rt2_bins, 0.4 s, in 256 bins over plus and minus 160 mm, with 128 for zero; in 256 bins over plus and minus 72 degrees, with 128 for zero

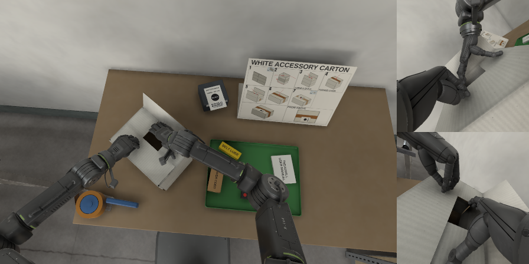R 498 101 183, -11 13 -98, 78 63 0, 81, tips 13 -31 89, 18 109 90, 4 111 90, -11 111 88, -26 105 70. L 486 191 204, 35 -31 -88, -66 59 -47, 0, tips 11 -46 99, 17 -36 103, 4 -41 104, -11 -43 103, -24 -44 92. Base. Camera 247 -39 1066, 32 0 -95, 0 -100 0

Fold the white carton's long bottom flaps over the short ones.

0 135 132 163 125 126 134 0 128 128 128 128 128 128 128 127 129 128 128 128 128 128 128 128 128 125 128 128 128 255 128 128 130 128 128 128 128 128 128 128 128 128 128 128 128 128 128 128
